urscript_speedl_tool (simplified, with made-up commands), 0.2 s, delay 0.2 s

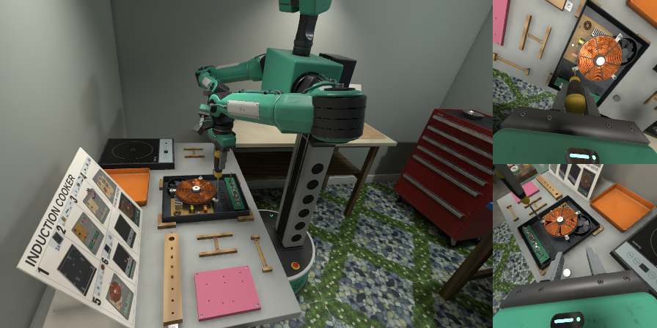R -121 463 1022, -18 71 -68, -97 0 26, 45. L -38 453 763, 0 100 1, -54 -1 84, 29. Base. Camera 661, 6 50 86, 99 -12 0

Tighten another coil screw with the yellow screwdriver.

right: speedl(in_tool([0.000, 0.000, 0.000, 0.00, 0.00, 0.00]), a=5)
right: rq_move(150)
left: speedl(in_tool([-0.001, -0.003, 0.000, -0.01, -0.02, 2.23]), a=5)
left: rq_move(254)
set_base([0.000, 0.000, 0.00])
